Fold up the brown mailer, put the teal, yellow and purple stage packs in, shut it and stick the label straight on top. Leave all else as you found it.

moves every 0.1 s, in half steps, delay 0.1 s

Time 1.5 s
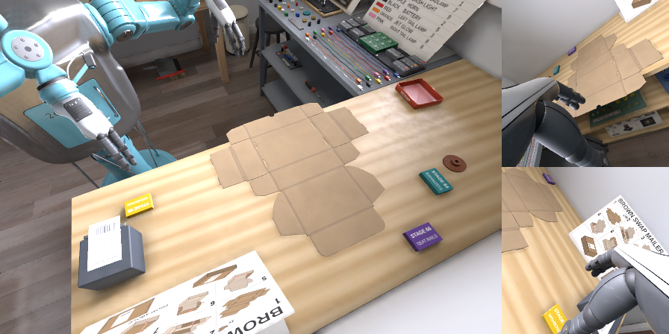C557 R416604334500600500569500428096t515488623i521606624m504606625e354555293 L474604438500600500431500572096t515512623i521394624m504394625e425604497

hold
Lm500502500
Li498500500m500519499
Li496500500m500544485
Li495500500m501556462
Li496500500m502543456
Lm502520467
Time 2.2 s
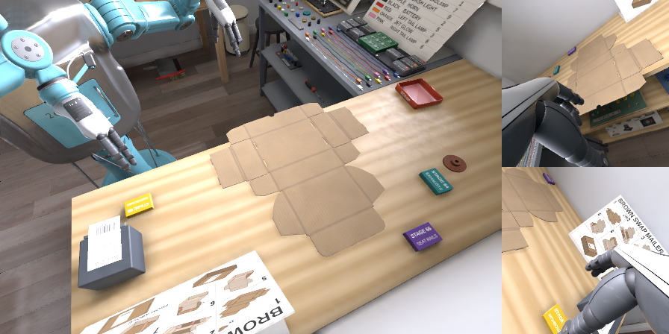C557 R416604334500600500569500428096t515488623i521606624m504606625e354555293 L474604438500600500431500572077t515512623i517394624m505446601e425604497

hold
Lm500502493
Lm500500495
Rm500498500
Ri498500500m500481499
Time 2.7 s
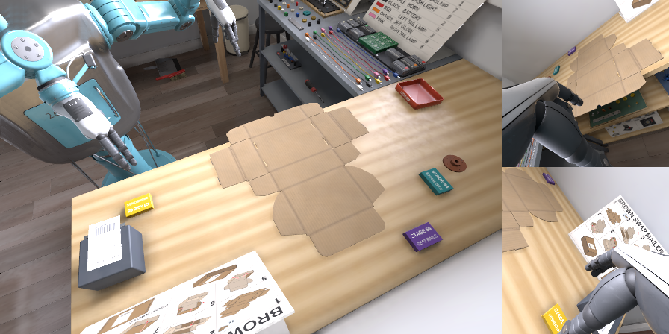C557 R416604334500600500569500428096t515488623i521606624m504606625e354555293 L474604438500600500431500572072t515512623i516395624m506457575e425604497

Ri496500500m500456485
Ri495500500m501444462
Ri496500500m502457456
Rm502480467
hold
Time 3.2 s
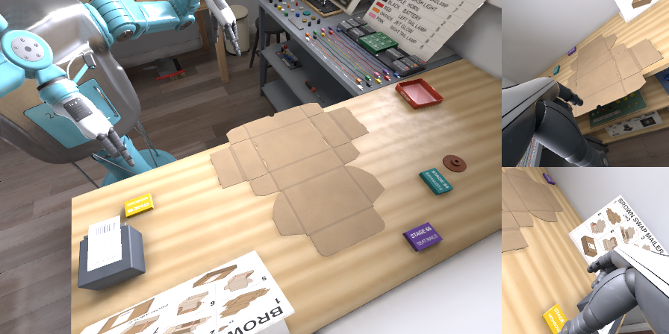C557 R416604334500600500569500428073t515488623i516605624m505546586e354555293 L474604438500600500431500572072t515512623i516395624m506456574e425604497

Rm501498493
Rm500500495
R500494500 L500494500
R498478502e494478506 L498480502e512498490
R498460502e488458510 L498462502e518490486
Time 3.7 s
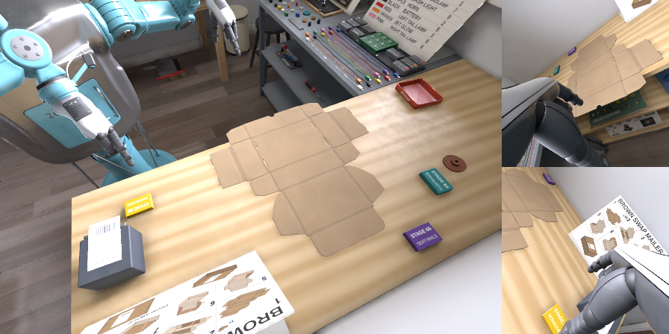C557 R416603334500600500569500428072t515488623i516605624m506544574e354555293 L474603439500600500431500572072t515512623i516395624m506456574e425603497

R498448502498500498500e484450512 L498448502498500498500e520476486
R498452500e486454510 L500450500e518470490
R500460498e488462510 L500462500e512470492
R502466498e488464508 L500466500e510470494
R502470500e490468508 L500470500e508474492
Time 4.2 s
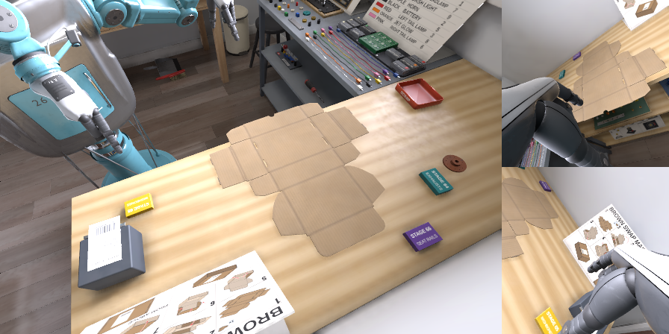C557 R416590334501600499569499428072t515488623i516605624m506544574e350541297 L474590439501600499431501572072t515512623i516395624m506456574e430596494

R502476500502500500500e492472506 L502476498502500502500e506478490
R502490498502500502500e494482504 Le502488490
L502498498
hold
hold
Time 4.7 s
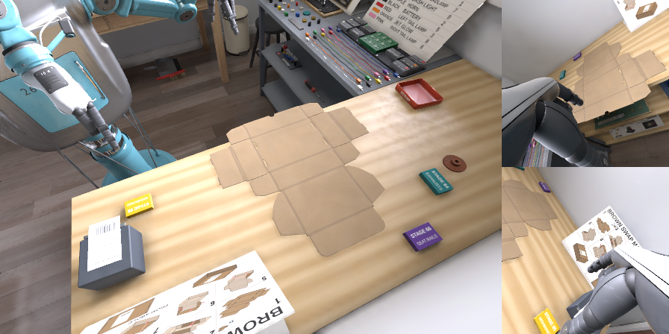C557 R416587334500600500569500428072t515488623i516605624m506544574e349537298 L474587439500600500431500572072t515512623i516395624m506456574e431594492

hold
hold
L500500498
L500504494498502500500
L502510488498506502500e504510490
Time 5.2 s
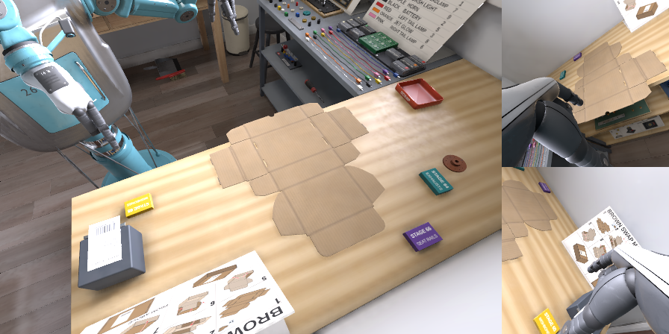C557 R416587334500600500569500428072t515488623i516605624m506544574e349537298 L475587438500600500431500573072t515512623i516395624m506456574e431594492

L504516482496508506500e508514484
L504520476494510506500e508516482
L504524466492514506500e508520480
L504528458492518508500e512522474
L504532448492522510500e516522468
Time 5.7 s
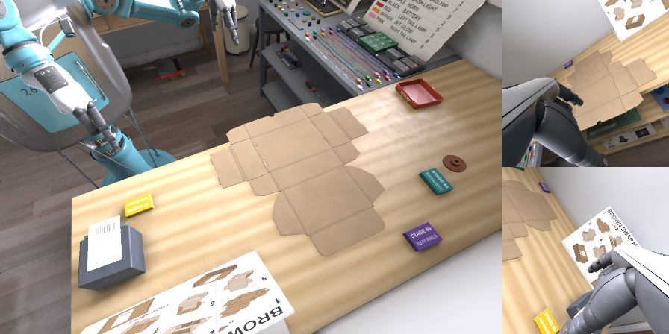C557 R416587334500600500569500428072t515488623i516605624m506544574e349537298 L475592431494600495439500579072t515512623i516395624m506456574e433597488

L502534440490524508500e514526464
L500534430488526508500e516528458
L496534420488530508500e520526452
L492534412488532508500e522524448
L486532404488534506500e522524444
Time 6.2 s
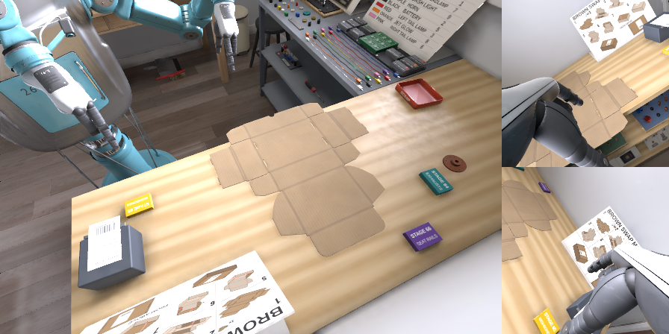C557 R416587334500600500569500428072t515488623i516605624m506544574e349537298 L475602410483598489463504593072t515512623i516395624m506456574e439605475

L480530398488536504500e524520438
L476526392488538504500e526516434
L470522390488540502500
L462518388490540498500
L456514390492540496500e524498428
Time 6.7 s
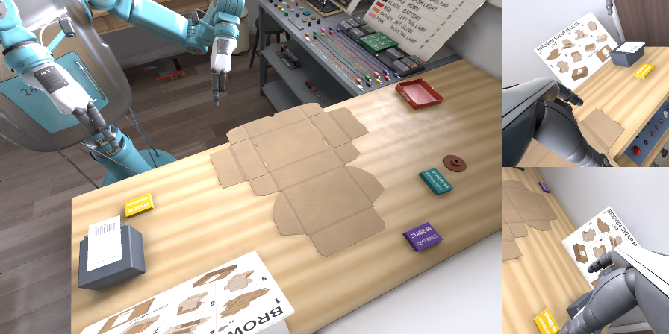C557 R416587334500600500569500428072t515488623i516605624m506544574e349537298 L467609381476596487498512599072t515512623i516395624m506456574e446608457

L452512394492540494500e524492430
L450512400494538492500e524488432
L450512408496536490500e522484434
L450510416498536488500e520478438
L450510426498534488500e518476442
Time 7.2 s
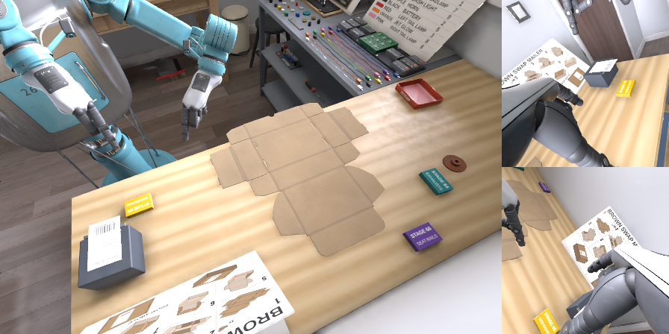C557 R416587334500600500569500428072t515488623i516605624m506544574e349537298 L455612358479597492530514594072t515512623i516395624m506456574e452605442

L454512436500530486500e516474446
L460512444500528486500e514474452
L466510452500524486500e512472458
L470510462502522486500e508474462
L476510470502518486500e506474468
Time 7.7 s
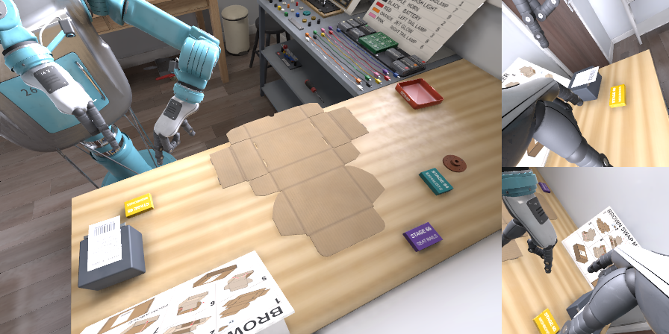C557 R416587334500600500569500428072t515488623i516605624m506544574e349537298 L444615342492600498557506582072t515512623i516395624m506456574e456596425

L482510476502516488500e506478474
L488508480502512490500e506482480
L492506486500508494500e504486486
L494504492500506496500e502492492
hold
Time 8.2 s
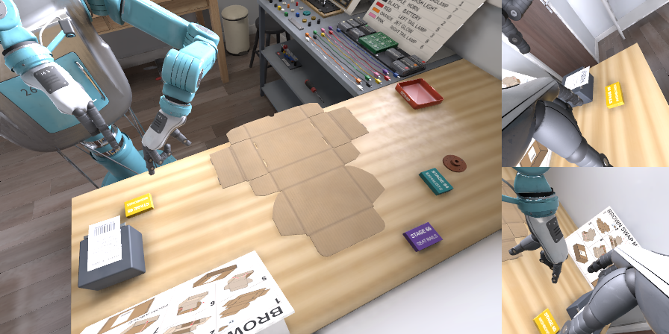C557 R416587334500600500569500428072t515488623i516605624m506544574e349537298 L441617337500600500566500575072t515512623i516395624m506456574e457592420

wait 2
L500500500
hold
R500502500
R498504506506500500500
R496512516516502500500e496508494
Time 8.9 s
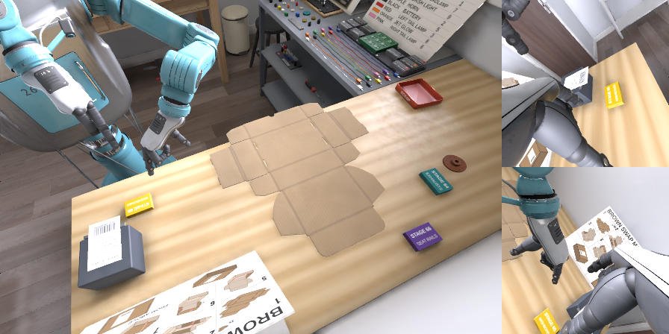C557 R416587334500600500569500428072t515488623i516605624m506544574e349537298 L441618337500600500566500575072t515512623i516395624m506456574e457592420

R492518528526504502500e494508492
R488524542538506504500e490512488
R484524556550510504500e488520484
R478520570562516506500e484526480
R474514580574520510500e480528478
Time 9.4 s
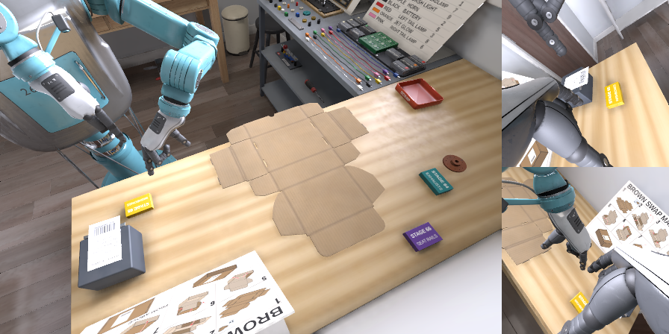C557 R413592347499594534564527428072t515488623i516605624m506544574e347540295 L441618337500600500566500575072t515512623i516395624m506456574e457591420

R474498588584526514500e476530476
R474478592594534518500e472536474
R478456588602542526500e468542472
R484434576610550534500e464544474
R494416558616556542500e460546474
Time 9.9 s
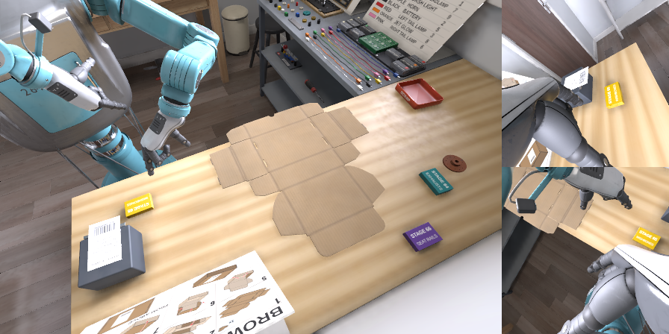C557 R406582374512529595530590469072t515488623i516605624m506544574e339551288 L441618337500600500566500575072t515512623i516395624m506456574e457592420

R508402530618560552500e458548476
R524398498622560560500e456552478
R538402464624562566500e456552482
R548422430624562572500e452552484
R552448400624562576500
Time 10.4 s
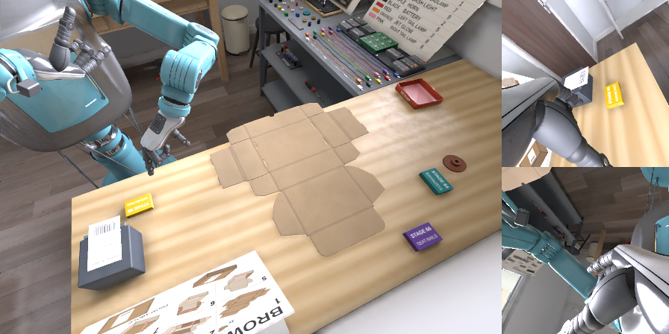C557 R416555369570457557488572568072t515488623i516605624m506544574e328563282 L441618337500600500566500575072t515512623i516395624m506456574e457592420

R550482378622562578500
R544520364620560578500
R532554360618560578500
R512586368614558576500
R492608382606558574500
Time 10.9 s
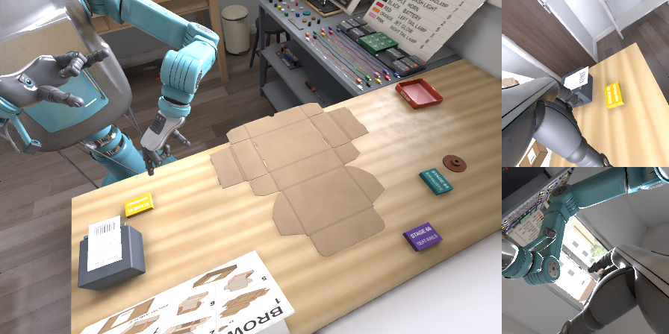C557 R427561335598499483517479596072t515488623i516605624m506544574e317572281 L441618337500600500566500575072t515512623i516395624m506456574e457591420

R472622400598556570500e454534502
R456628420588554566500
R442626440578552562500
R432616458568550558500
R426604472560544554500
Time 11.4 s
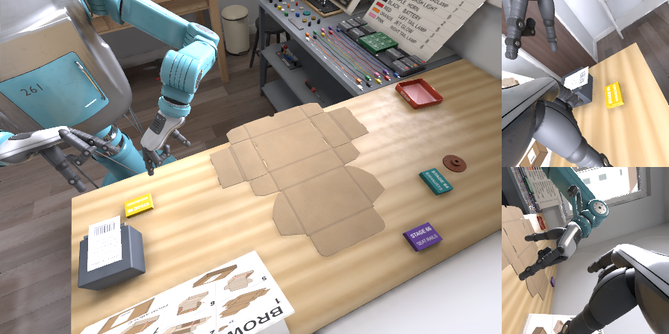C557 R412600312555579474583452529072t515488623i516605624m506544574e303581281 L441618337500600500566500575072t515512623i516395624m506456574e457592420

R428590484550540548500
R434572492540534542500
R442556498530526534500e482510504
R454540500522520526500e486510504
R468528502514514518500
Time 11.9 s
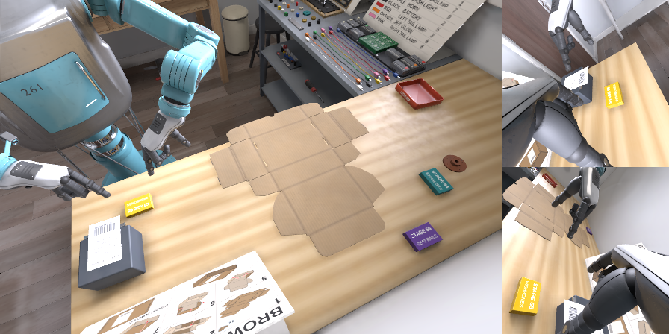C557 R395618310521598494597479492072t515488623i516605624m506544574e297582282 L441618337500600500566500575072t515512623i516395624m506456574e457592420

R484514502508508510500
hold
R498500500500500502500
hold
hold
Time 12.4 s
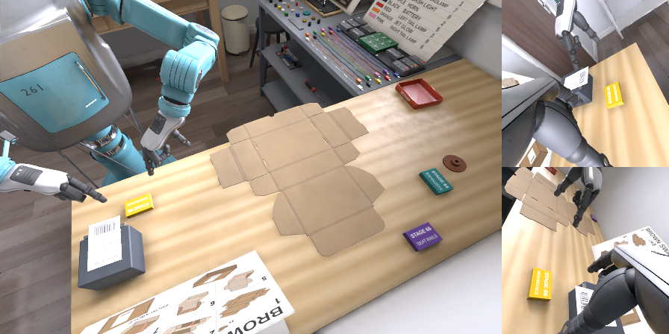C557 R392621311514599498598486486072t515488623i516605624m506544574e296583282 L441618337500600500566500575072t515512623i516395624m506456574e457592420

hold
B500504499
B501511496
B502519494
B502525492
R502500500 B502531490
